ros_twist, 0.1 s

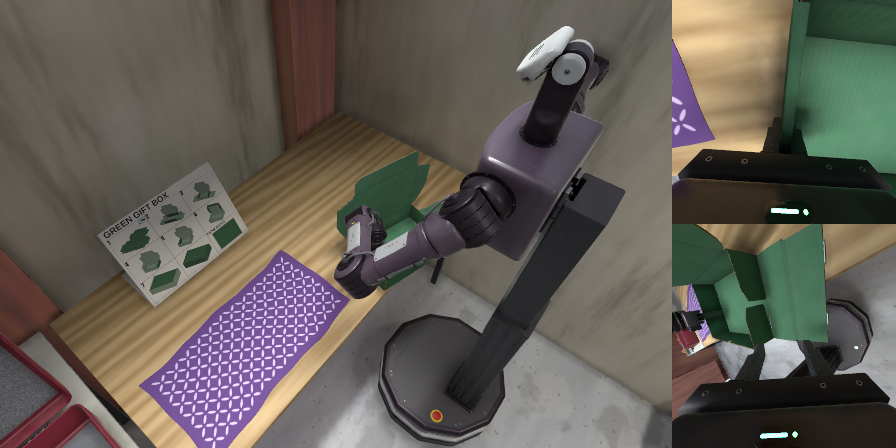R 193 -278 887, 23 61 -76, -27 -71 -65, 55. L 357 118 807, 1 2 -100, -25 -97 -2, 9. Base. Camera -84 854 2073, 40 -50 -77, -77 -64 1

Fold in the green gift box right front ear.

right_twist: {linear: {x: -0.014, y: -0.040, z: -0.076}, angular: {x: 0.37, y: -0.13, z: 0.01}}
right_gripper: {position: 0.055}
left_twist: {linear: {x: 0.009, y: 0.073, z: -0.001}, angular: {x: 0.03, y: 0.02, z: -0.10}}
left_gripper: {position: 0.004}
cmd_vel: {linear: {x: 0.000, y: 0.000}, angular: {z: 0.00}}
